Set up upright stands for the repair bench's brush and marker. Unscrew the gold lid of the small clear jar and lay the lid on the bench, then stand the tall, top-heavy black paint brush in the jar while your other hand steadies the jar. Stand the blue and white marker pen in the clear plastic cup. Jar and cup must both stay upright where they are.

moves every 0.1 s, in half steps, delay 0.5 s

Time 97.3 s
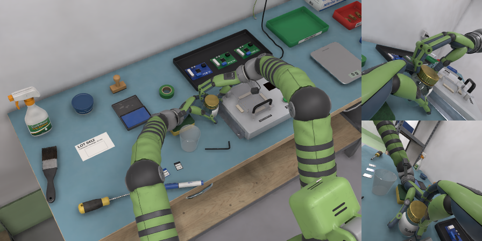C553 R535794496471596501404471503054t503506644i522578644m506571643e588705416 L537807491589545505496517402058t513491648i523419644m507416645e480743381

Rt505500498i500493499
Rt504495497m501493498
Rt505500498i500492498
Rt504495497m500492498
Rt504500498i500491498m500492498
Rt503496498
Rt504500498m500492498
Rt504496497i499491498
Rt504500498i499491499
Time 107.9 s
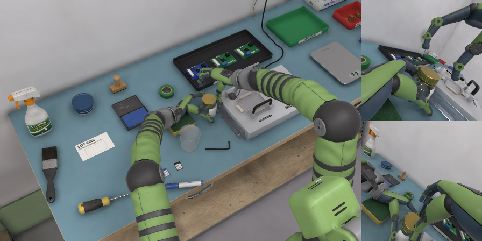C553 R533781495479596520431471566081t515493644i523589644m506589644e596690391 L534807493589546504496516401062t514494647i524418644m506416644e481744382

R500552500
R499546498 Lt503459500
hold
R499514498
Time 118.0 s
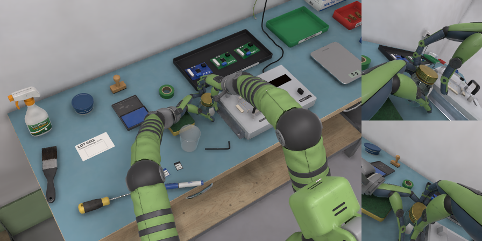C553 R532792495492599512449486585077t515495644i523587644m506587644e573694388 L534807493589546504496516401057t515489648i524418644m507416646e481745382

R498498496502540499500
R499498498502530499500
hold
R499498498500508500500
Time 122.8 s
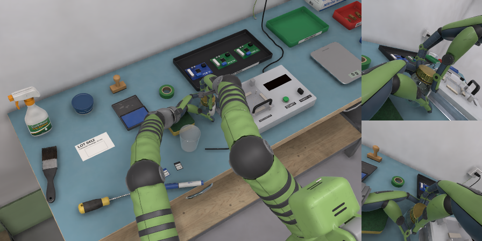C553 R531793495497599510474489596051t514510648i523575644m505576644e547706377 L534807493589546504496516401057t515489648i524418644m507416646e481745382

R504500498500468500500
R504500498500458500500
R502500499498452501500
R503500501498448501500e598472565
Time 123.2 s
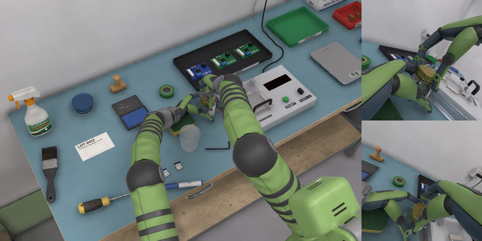C553 R530793495497599510472489595051t514510648i523575644m505576644e548705377 L534807493589546504496516401057t515489648i524418644m506416646e481745382

R503500501498448501500
R503500501500448500500t504542498i497467489
R501500502500448500500
R500500500500448500500
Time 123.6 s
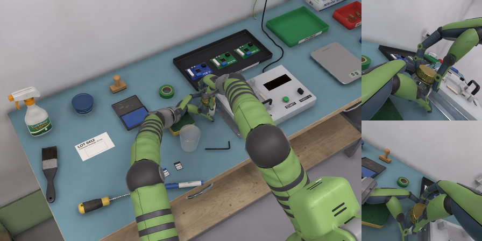C553 R531793495496599510459489590051t514510648i523575644m505576644e557700382 L534807493589546504496516401057t515489648i524418644m506416646e481745382

R500500500498448501500
R500500500498448501500 Lt502465498i497531493
R500500500498448501500m500480494
R500500500500448500500
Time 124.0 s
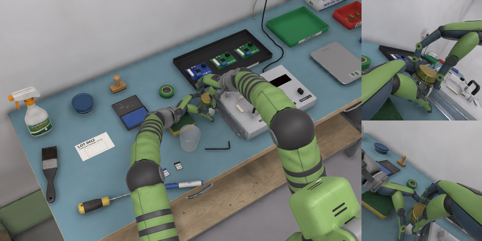C553 R531793495494599508435490576050t514510648i523575644m505576644e572696391 L534807493589546504497516401057t515489648i524418644m506416646e481745382

R500500500500448500500 Lt502465499
R500500500500448500500
R499500498498446501500
R499500498498446501500
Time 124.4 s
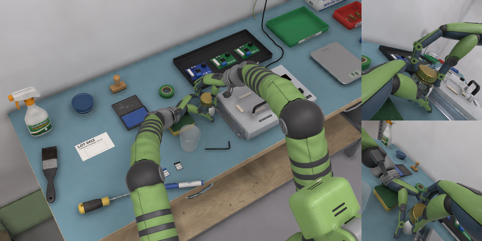C553 R531793496492599506417490555050t514510649i524575644m505575644e578697399 L534807493589546504497516401058t515490648i524418644m506416646e481745382

R499500498498448501500
R497500499500448500500
R497500499500448500500
R497500499500448500500
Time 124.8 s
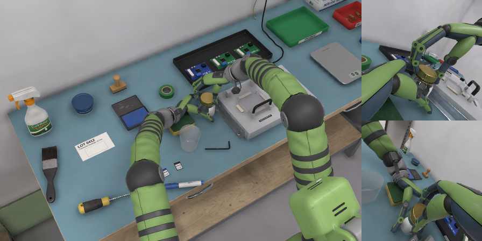C553 R531793496490599504405490529050t514510649i524575644m505575645e580700406 L534807493589546505497516401059t515491648i524418644m506416646e480745382

R497500499497448499500
R497500499497448499500t504541498
R497500499499448498500
R497500497500448500500
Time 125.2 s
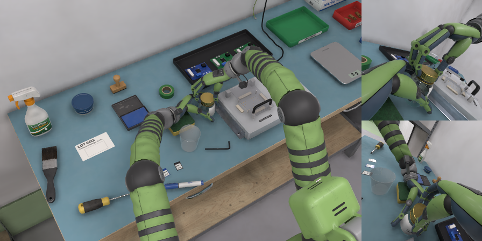C553 R531792496489599501401489501050t514510649i524574644m505575645e580705413 L534807493589546505497516401059t515491648i524418644m506416646e480745381

R497500497500448500500
R497500497500448500500
R497500497499454498500i496468489m500482494
R497500497499462498500t503531499i497476493m500486496
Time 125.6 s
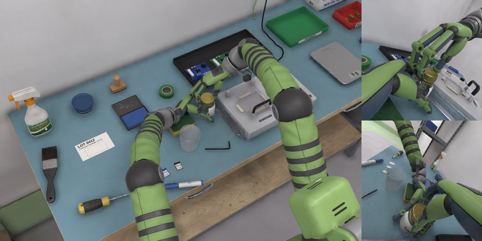C553 R531792497490599497404489473050t514510649i524574644m506575645e579712420 L534807493589546505497516401059t515491648i524418644m506416646e480744381

R498500496499476498500t501510501i499492499m500495499
Rt500500501i501500500m500501500
R497498495500504500500t500501499i501501500m500502500
R497494495500516500500
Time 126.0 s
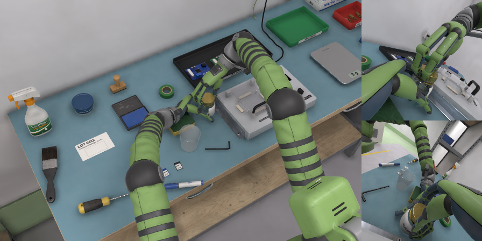C553 R531792497491599495416489447050t515509649i524574644m506575645e577719427 L534807493589546505497516401059t514491648i524418644m506416646e480744381

R499492494500530500500
R499490494500540500500t500504499
R499492494500548500500t500503498
R499492494500550500500t500499497
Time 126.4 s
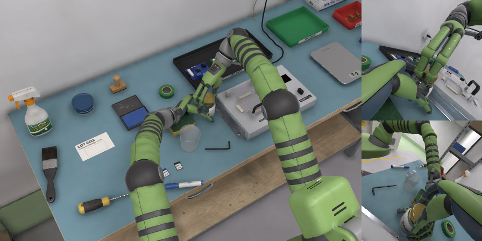C553 R531792497492599493426489434054t515506648i523575644m505575645e575725431 L534807493589546505497516401059t514491648i524418644m506416646e480744381

R499496494500552500500t500501497
R498496492500550500500t501501497i499499499
R497496493500550500500t501501497m500498499
R497496493500550500500t501500497i499497499
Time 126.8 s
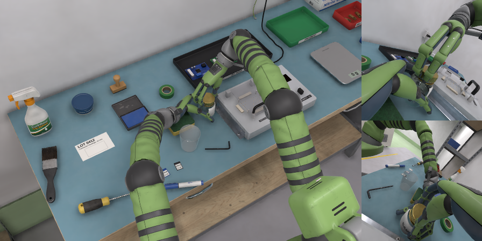C553 R531792497491599494418489444058t514503646i524576644m505577645e576720428 L534807493589546504497516401059t514491648i524418644m506416646e480744381

R497496493500552500500t500496496m500496499
R497496493500552500500t500500497i499495499m500495499
R497496493500552500500t500496496
R495496494501552502500t500500497i499494499m500494499
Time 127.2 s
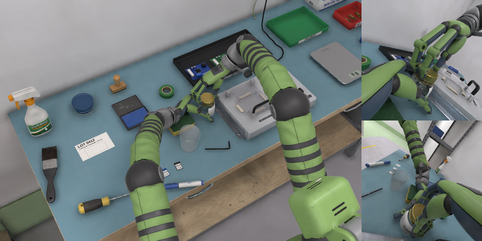C553 R531791497490599497406490469056t514507646i524578644m505578645e578713421 L534807493589546504497516401059t514491648i524418644m506416646e480745381

R495496494501550502500t499496496
R495496494501550502500t500500497i500493499m500493499
R497496493500550500500t499496496m500493498
R497496495502552499500t500500497i500492499
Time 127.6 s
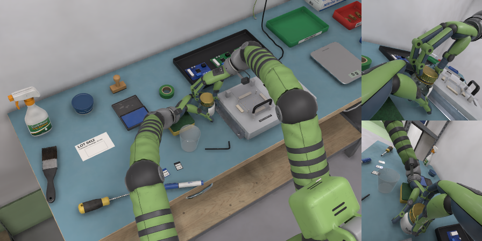C553 R532791496490599499401490496055t515509646i524579644m505579645e580706414 L534807493589545505497516401059t514491648i524418644m507416646e480745381

R496496495502552499500t499496496m500492498
R496496495502552499500t500500497i499492499
R496496495500552500500t499496496i499491499m501492498
R496496495501552502500t499500497m501492498
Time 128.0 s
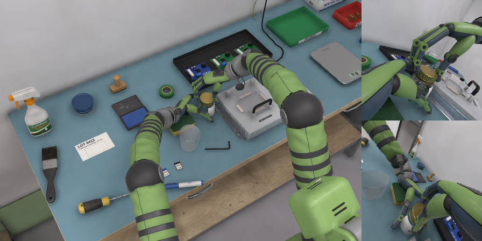C553 R531791496490599502403490523054t515509646i524578644m505579645e581701407 L534807493589545504497516401059t514491648i524418644m506415646e480745381

R497496497501552502500t499496497m500491498
R497496497502552499500t499500497
R497496497502552499500t499497496i498491498 Lt504465499
R497496497502552499500t500500497m500492497
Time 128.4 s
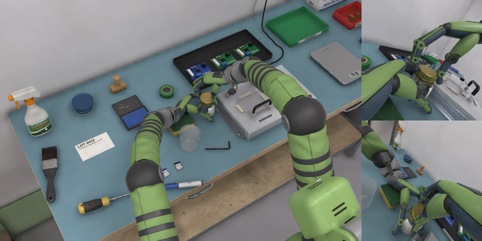C553 R531791496491599505414490549054t515509646i524577644m505578645e579697400 L534807493589546504497516401059t514491648i524418644m506415646e480745382

R498498496502552499500t499497496
R498496496502550499500t500500497
R497496497502550499500t499497497
R497496497502550499500t500500497i499492498
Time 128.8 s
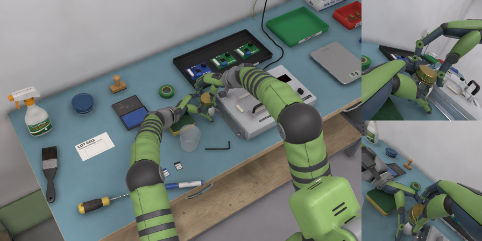C553 R531791495493599507431490571054t515507646i524576645m506577645e574696393 L534807493589546504496516401059t514491648i524418644m506416646e481745382

R497498497502552499500t499498497
R497498497502550499500t500501497
R499500498502546499500t499498497
R499502498502536499500t500501497
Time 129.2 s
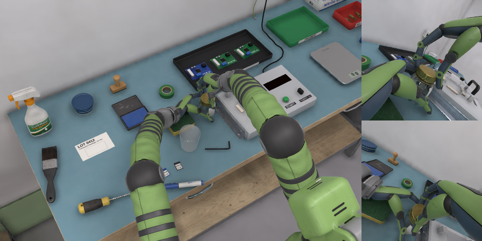C553 R531791495495600509453490588054t515507646i524576644m505577645e562698384 L534807493589546504496516401059t514491647i524418644m506415646e481745382

R499502498502524499500t499498497
Rt500501497
Rt499498496
R502502499500502500500t500501497
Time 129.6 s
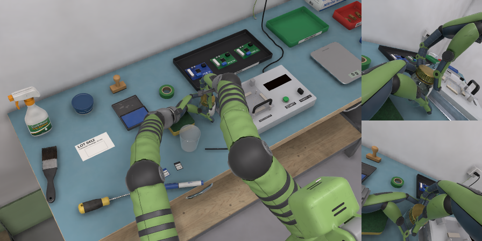C553 R530792495498600510479490597054t514507646i524576644m505576645e543709375 L534807493589546504496516401059t514491647i524418644m506415646e481745382

Rt499498496
Rt500501497
Rt499498496
Rt500501497
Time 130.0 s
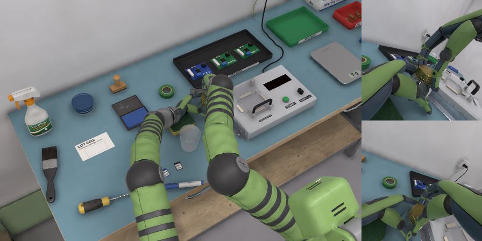C553 R530792495500599510495490599054t514507646i524576644m505576645e533718371 L534807493589546504496516401059t514491647i524418644m506415646e481745382

Rt499498496
Rt500501497m501492498
Rt499498496
Rt500501497
Rt499498496m500492498
Rt500501497
Rt499498496
Rt500501497
Rt499498496
Rt499501497
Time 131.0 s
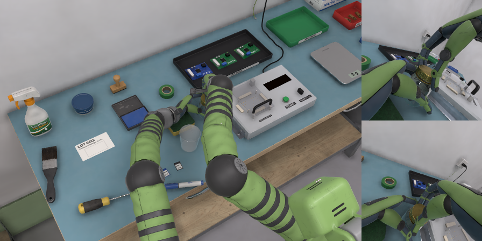C553 R530792495500599510496490599054t514507646i524576644m505576645e532719371 L534807493589546504496516401059t514491647i524418644m506415646e481745382

Rt499498496
Rt499501497
Rt499498496m499492498
Rt499501497
Rt499498497
Rt500501497
Rt499498497
Rt500501497
Rt499498497
Rt500501497m501492499 Lt505465500m499517496
Rt499498497
Rt500501497
Rt499498497 Lt504465499
Rt499497499m501490497
R501502497500494500500t500519505i498486497m500489496
R501500497500484500500t502540501i497477493m500485494e535464515
R501498497500472500500t504557496i497472490m500483494
R503498497500462500500i497471490m500482494
R504500498500454500500t504552495
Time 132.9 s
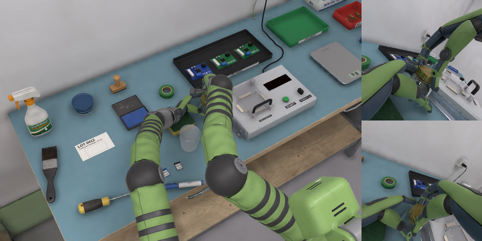C553 R530792495500599510496490599054t514506646i524576644m506576645e532719371 L534807493589546504496516401057t515489648i524418644m506415646e481745382

R504500500501450502500t504550496m500480493
R503500501501450502500i496469489
R503500501501450502500
R503500501500448500500
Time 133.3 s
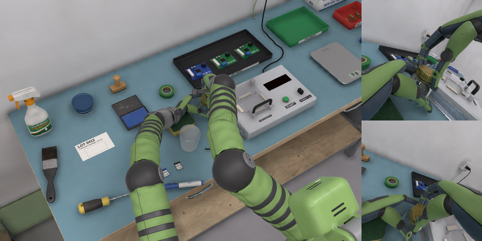C553 R530792495499599510487490599050t514510648i524575644m506576645e536715372 L534807493589546504497516401057t516489648i524418644m506415646e481745382

R503498501501448502500e604468564
R503498501501448502500 Lt502466498
R501498502501448502500
R500498500501448502500
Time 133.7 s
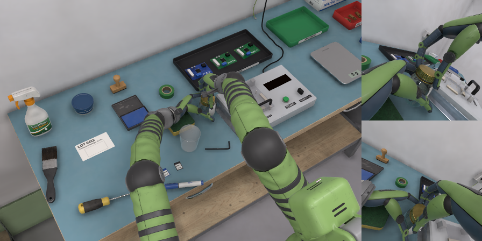C553 R531792495496599509462490592049t513511648i523575644m505576645e553702380 L534807493589546504497516401057t516489649i524417644m506415646e481745382

R500498500501448502500
R501498502501448502500t505549495 Lt502465500
R501500502501448502500
R500498500501448502500
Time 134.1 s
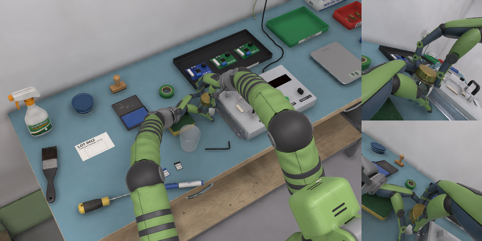C553 R531792495494599508438490578049t513512648i523575644m505576645e569696389 L534807493589546504497516401058t516490648i523417644m506415646e481745382

R500500500501448502500 Lt502466498
R498500501501450502500
R498500501500448500500
R498500501498448501500
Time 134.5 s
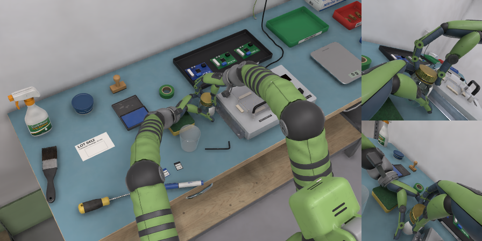C553 R531791496492599506419490558050t513511648i523575644m505576645e577696397 L534807493589546504497516401058t515489648i523418644m506415646e481745382

R498500501498448501500t506549496
R498500501499448503500 Lt502465499
R496500500501448502500
R496500500501448502500
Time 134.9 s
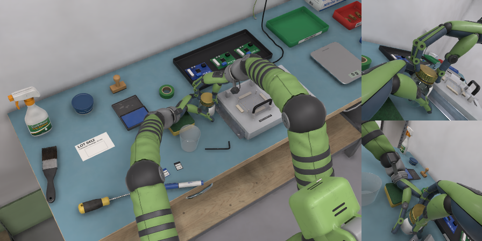C553 R531791496491599504406490533050t513510647i523575644m505576645e580699404 L534807493589546504497516401059t515490648i523418644m506415646e481745382

R496500500501448502500
R496500500499450503500
R495500498498450501500i497469490m500482494
R495500498498448501500
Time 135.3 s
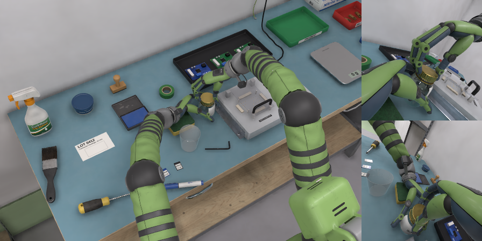C553 R531791496490600501401490506051t514510647i523575644m505576645e580703411 L534807493589546504497516401059t514491648i523418644m506415646e480745382

R495500498498448501500
R495500498499448503500
R495500498499448503500
R494500496499452503500t503549496
